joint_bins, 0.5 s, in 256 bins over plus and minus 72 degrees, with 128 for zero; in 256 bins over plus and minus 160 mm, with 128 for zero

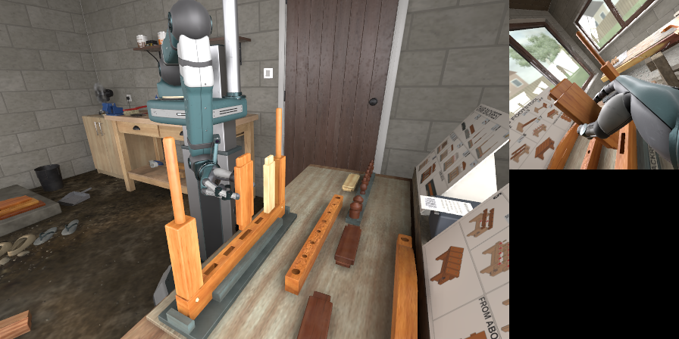R joints -55 69 123 -97 88, 335 454 965, -4 100 -9, 100 4 -2, 33, tips 15 13 125, 16 78 125, 6 45 63. Torso joints 756. Base. Camera 753 738 1199, -81 -48 -34, -50 86 -2

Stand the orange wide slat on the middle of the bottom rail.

128 131 126 126 129 47 128 128 128 128 128 128 128 128 128 128 128 128 128
